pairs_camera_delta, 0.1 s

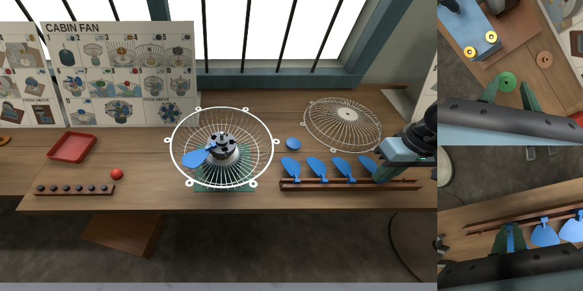R 409 78 493, 0 65 76, -100 1 -1, 13. L -686 34 503, -17 46 87, 72 -55 42, 44. Base. Head 0 52. Camera 1260, 0 -62 -79

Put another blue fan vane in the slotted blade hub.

R: position x=-2 y=-14 z=-18 rotation rx=+0.0 ry=+0.6 rz=+0.8 grip=-13 | L: position x=+0 y=+0 z=+0 | base forward=+0 left=+0 turn_left=+0.0
